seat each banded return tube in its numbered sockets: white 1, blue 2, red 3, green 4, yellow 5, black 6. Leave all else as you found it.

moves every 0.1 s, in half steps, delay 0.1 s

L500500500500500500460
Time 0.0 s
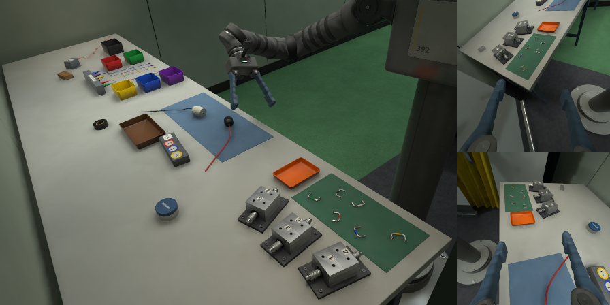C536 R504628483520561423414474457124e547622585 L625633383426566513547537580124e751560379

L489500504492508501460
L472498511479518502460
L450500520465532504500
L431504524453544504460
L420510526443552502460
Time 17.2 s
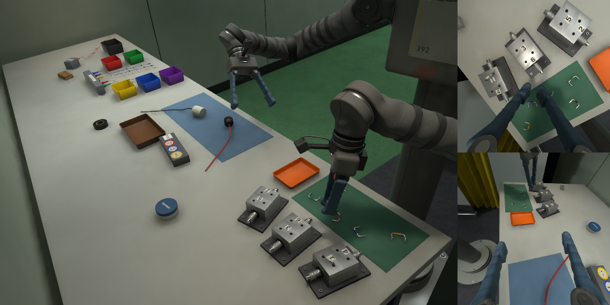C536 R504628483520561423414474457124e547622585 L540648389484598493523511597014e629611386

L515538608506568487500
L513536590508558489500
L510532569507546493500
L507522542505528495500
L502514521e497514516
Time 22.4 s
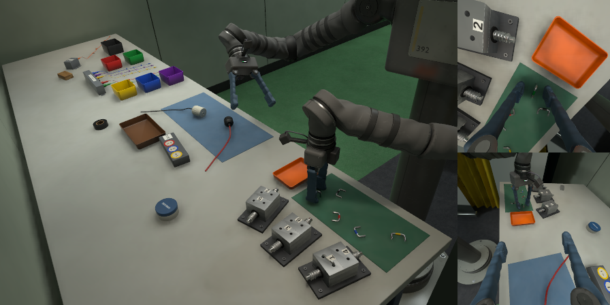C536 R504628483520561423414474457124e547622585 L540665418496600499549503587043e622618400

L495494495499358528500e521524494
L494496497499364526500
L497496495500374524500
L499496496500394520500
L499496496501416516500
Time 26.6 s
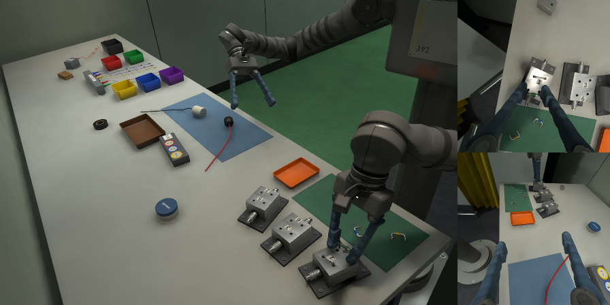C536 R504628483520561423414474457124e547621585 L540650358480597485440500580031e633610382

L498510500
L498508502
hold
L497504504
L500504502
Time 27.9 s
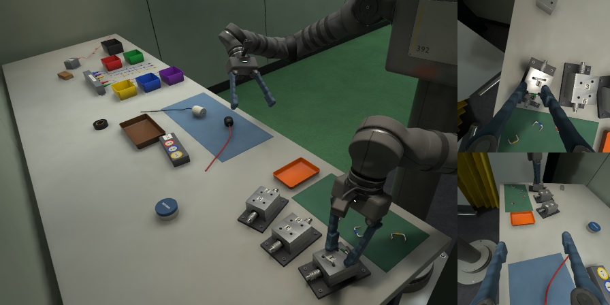C536 R504628483520561423414474457124e547622585 L540652358479597485440500580031e633611382

hold
hold
L500502500
hold
hold
L500500500
L500500500500500500511
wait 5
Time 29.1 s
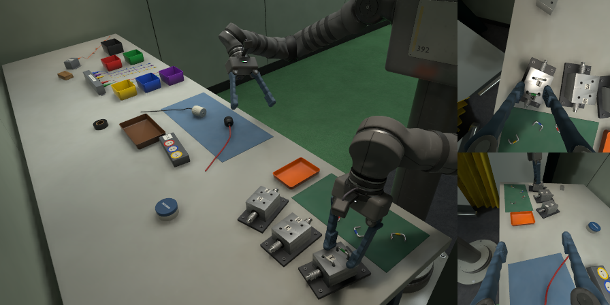C536 R504628483520561423414474457124e547622585 L540652358479597485441500580042e633611382

L500498500
L503480494
L509462485
L517462471
L523474461
L520492465
L512502478
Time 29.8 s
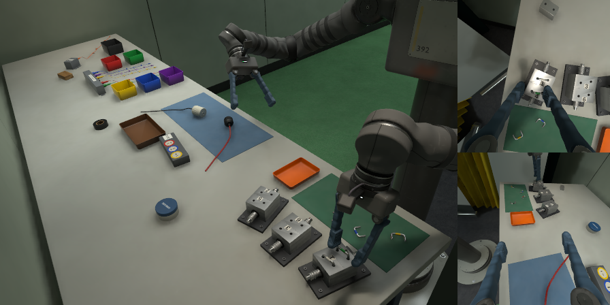C536 R504628483520561423414474457124e547622585 L542647354479597485441500580042e635608380

L504510491
L501516496
L502516500
L504512503
L504512503
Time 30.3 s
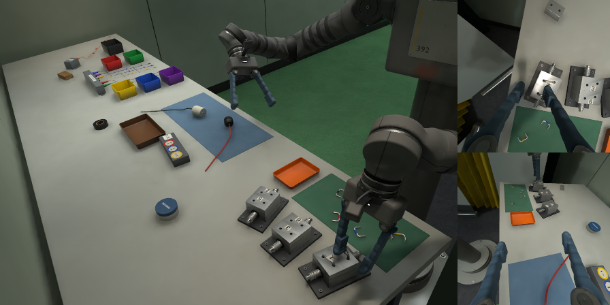C536 R504628483520561423414474457124e547622585 L543648352479597485440500580042e635609379

L502514500
hold
L500514500
hold
hold
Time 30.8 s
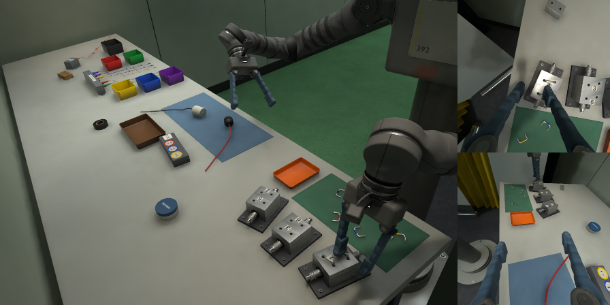C536 R504628483520561423414474457124e547622585 L544650353479597485440499580042e636610379

hold
L504492513500498500472
L507480528500496500500
L514468557500494500500
L522464583502490498500
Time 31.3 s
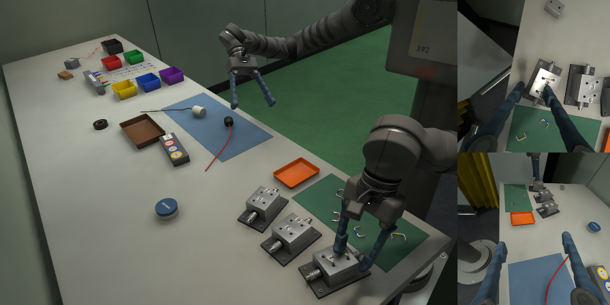C536 R504628483520561423414474457124e547622585 L544648355479597485440499580042e636610379

L527472610505488497500
L532482630507486497500
L534494642507486495500
L537504647507486495500
L539516647507484493500e495504505
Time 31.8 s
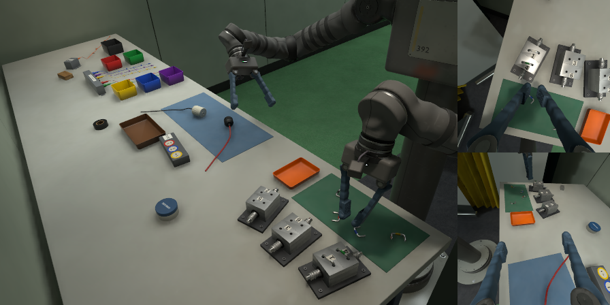C536 R504628483520561423414474457124e547622585 L549644377481597485433498574014e638613379

L539522647508484491500e490500508
L539530647510484490500
L537536645510484488500
L535542636510486488500
L531544621510486490500
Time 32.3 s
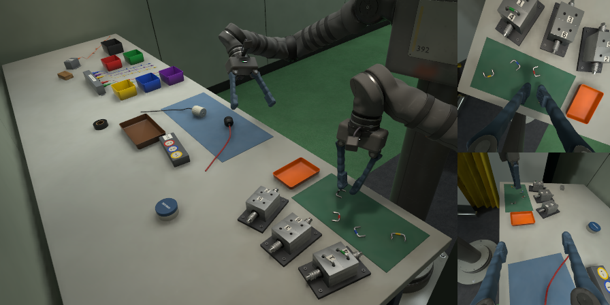C536 R504628483520561423414474457124e547622585 L557649405487598488426498567014e637614381

L527542600508488491500e479510525
L521538577507492493500
L514526549505496495500
L506514523503498496500
hold
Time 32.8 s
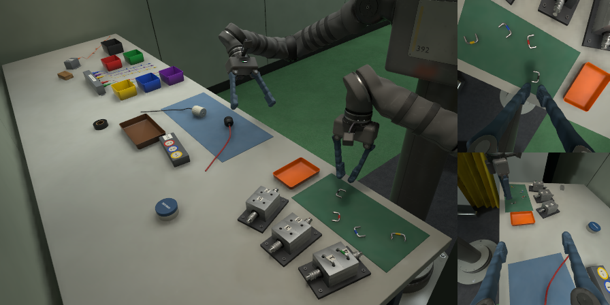C536 R504628483520561423414474457124e547621585 L561656422492599491421499562014e633615385

hold
hold
hold
L476522486503500484500
L454542474505502472500
L456550474505502472500
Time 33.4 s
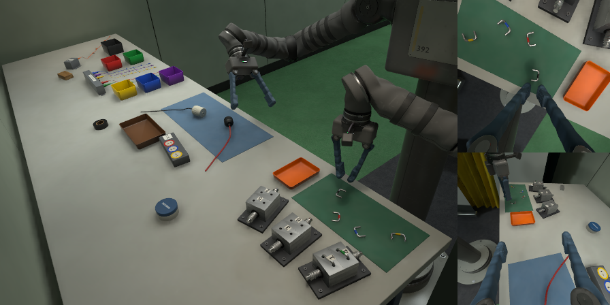C536 R504628483520561423414473457124e547622585 L560657422494600492421501562014e632615386

L475544483505502483500
L493530493
L499520496
L503512494500500500500
L509506494
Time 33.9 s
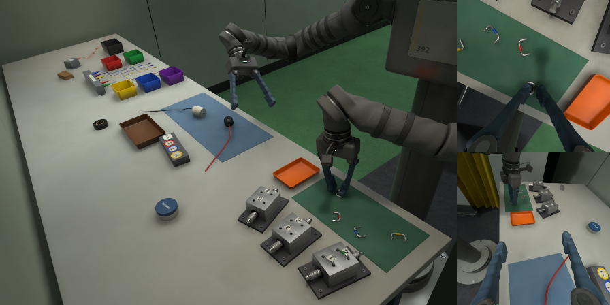C536 R504628483520561423414474457124e547621585 L555664419507600495422509563014e627616392

L512504490502500502500
L512504490505500507500
L512504490508500510500e535532488
L512504490510500512496
L512502492
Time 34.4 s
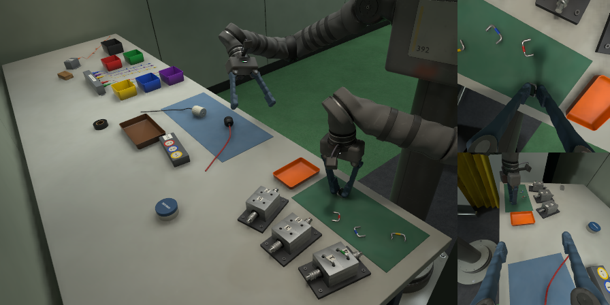C536 R504628483520561423414474457124e547622585 L557665417504600498422504563014e631619389

L512500492
L509498494502500502500
L507496495
hold
L503498496
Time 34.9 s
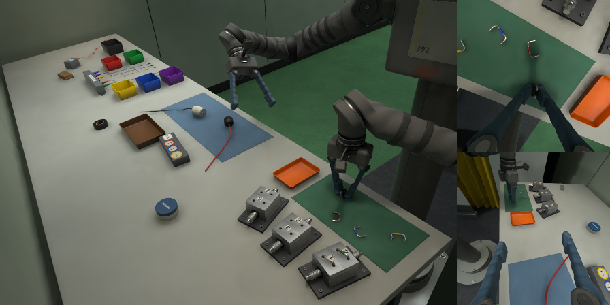C536 R504628483520561423414474457124e547622585 L559665416500600500422500563010e634621388

hold
L500500498500500500490
L500500500
hold
hold
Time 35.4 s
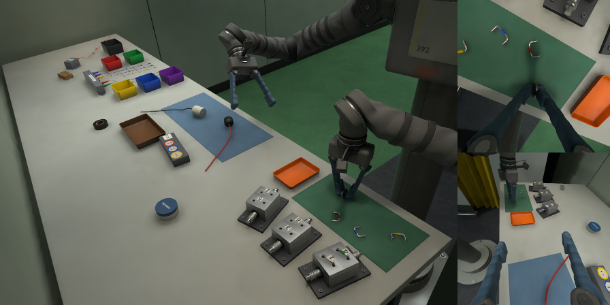C536 R504628483520561423414474457124e547622585 L559665415500600500422500563010e635621387

hold
hold
L500500500500506500500
L500500500500544500500
L500500500500590500500e499506504
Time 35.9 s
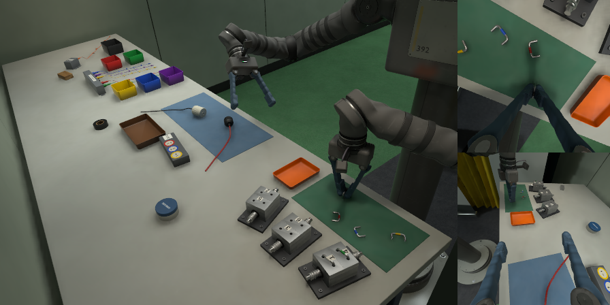C536 R504628483520561423414474457124e547621585 L559665415500600500422500563002e635621388

L500500500500626500500e501510508
L500500500500642500500e500500500
L500500500500648500500e501504504
L500500500500644500500e501496496
L500500500500606500500e501494496
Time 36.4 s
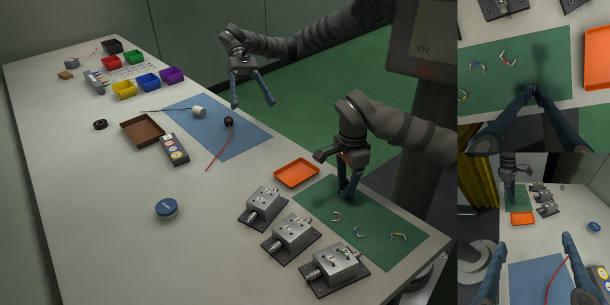C536 R504628483520561423414474457124e547621585 L559665415500600500486500599002e635622388

L500500500500562500500
hold
hold
hold
hold
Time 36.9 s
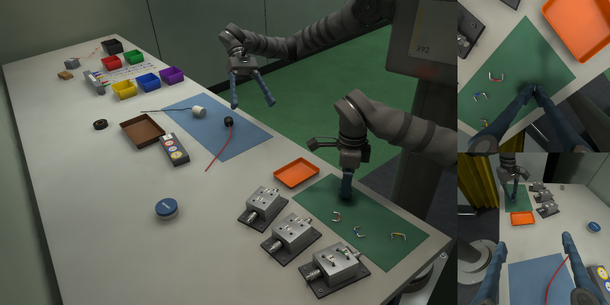C536 R504628483520561423414474457124e547621585 L559665415500600500532500595002e635621388

L500500500500500500537
hold
hold
hold
hold
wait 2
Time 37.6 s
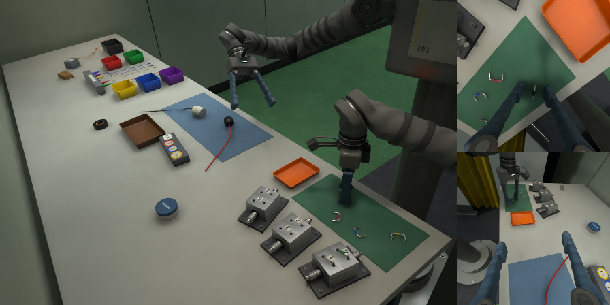C536 R504628483520561423414474457124e547621585 L559665415500600500533500595043e635621388

hold
L500500500500494502500
L498498498497458508500
L498498498494418513500
L497496495491384519500e514490480
L497496495490366523500e509486481
L497496493490360525500e501480484
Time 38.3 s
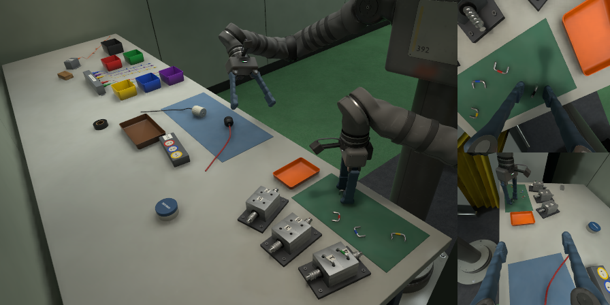C536 R504628483520561423414474457124e547622585 L559664415494600495491504599043e637620385

L497494493490358525500e492472486
L499494494490368523500e483466491
L499496496490382521500e478464496
L501496496491406517500e478468498
L500498498494430511500
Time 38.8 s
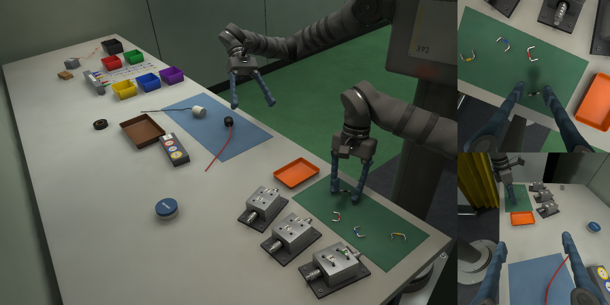C536 R504628483520561423414474457124e547622585 L558664414490598481421504561043e635615383

L500498498497456508500
L500498498499476504460
L500500498500490502460
L500500500500498500460
hold
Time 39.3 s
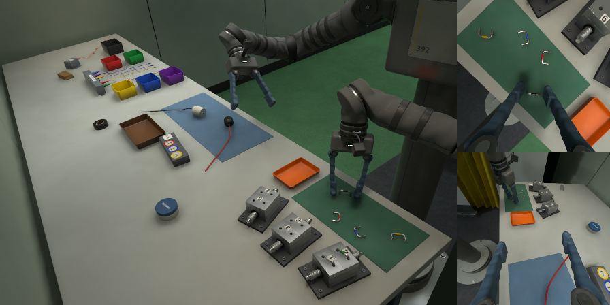C536 R504628483520561423414474457124e547621585 L558663414491597476405500532043e633612383

L500500500500500500490
L500500500500500500490
L500500500500500500490
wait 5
L494484497500504500500
L487466492500508500500
L473444479500512500500
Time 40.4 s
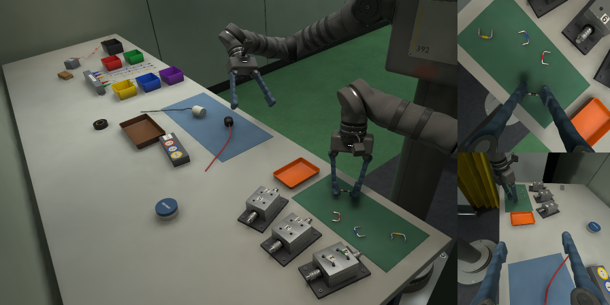C536 R504628483520561423414474457124e547621585 L558663414492597476406500533031e632612383

L457434466500516500500
L434432450500520500500
L417440439500524500500e468480521
L403452428500526500500
L398464423500528502500
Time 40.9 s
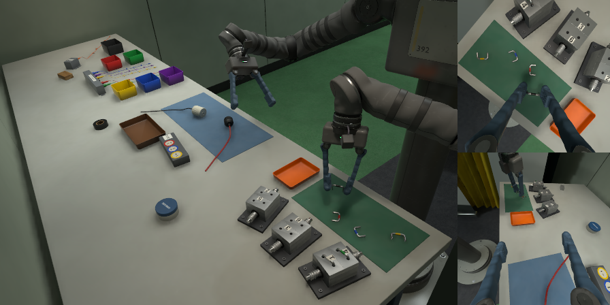C536 R504628483520561423414474457124e547621585 L547651405489597477411501545031e627605385

L400476423500526502500
L407486429497524504500
L421492439497520504500
L437498452497516504500
L459500468
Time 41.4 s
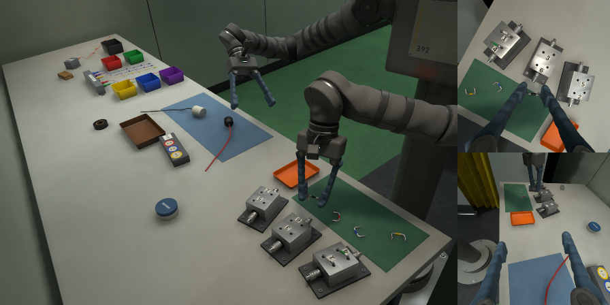C536 R504628483520561423414474457124e547621585 L531647393487597480418501557031e620601391

hold
L491500492
hold
hold
L500500500500502500500
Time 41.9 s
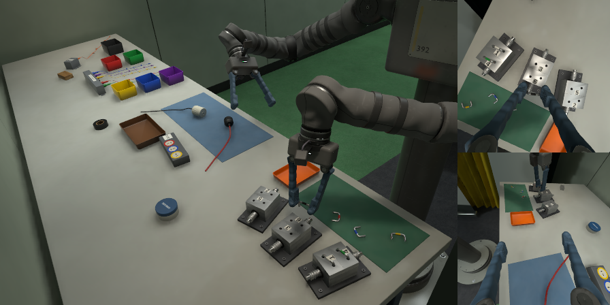C536 R504628483520561423414474457124e547621585 L526646389484597480421500561031e617599394

L500500500
hold
hold
L486504485
L475506471
L468512464
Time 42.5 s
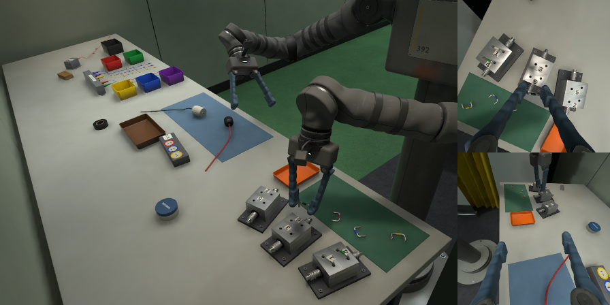C536 R504628483520561423414474457124e547621585 L525647388484597480421500562031e617599394

L472516465
L480516474
L487516481
L494516491
L497514495
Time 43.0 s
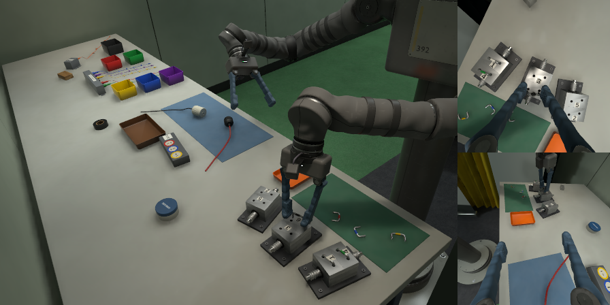C536 R504628483520561423414474457124e547621585 L520649382485597480421500561031e613596398

L498512500
hold
L498504502
L498504502
L500504500
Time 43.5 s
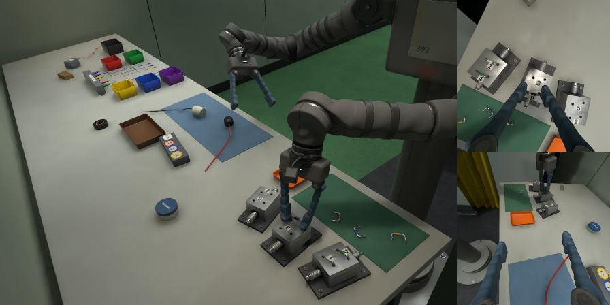C536 R504628483520561423414474457124e547621585 L520651382484597480421500561031e613596399

L500504500
L500504500
hold
hold
hold
